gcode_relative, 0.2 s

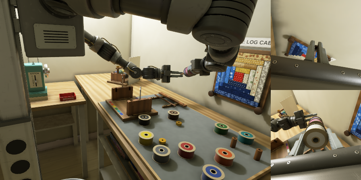R 656 -235 1065, 48 81 -33, 86 -51 1, 57. L 776 -30 982, 87 -50 0, 17 30 94, 8. Base. Camera -32 -771 1206, 51 80 -31, 85 -52 4

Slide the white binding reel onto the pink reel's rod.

T1 G91 G1 X0.0 Y0.0 Z0.0 A0.0 B0.0 C0.0 S45.9
T2 G91 G1 X0.0 Y0.0 Z0.0 A0.0 B0.0 C0.0 S0.0
